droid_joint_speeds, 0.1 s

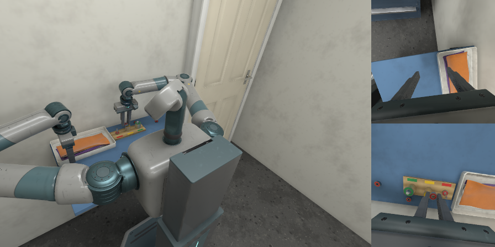R joints 100 24 -95 107 -91 86 -98, 593 -57 890, 17 -1 -99, 0 100 -1, 25. L joints 97 61 -82 137 92 -94 -14, 461 285 911, 17 0 -99, 99 1 17, 90. Torso joints 575. Base. Camera -339 334 1620, 59 -57 -57, -62 -77 14

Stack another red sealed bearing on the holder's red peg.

[-0.02, -0.22, 0.02, -0.23, 0.00, 0.01, 0.00, 0.85, 0.00, 0.00, 0.00, 0.00, 0.00, 0.00, 0.00, 0.30, 0.000, 0.000, 0.000, 0.00]
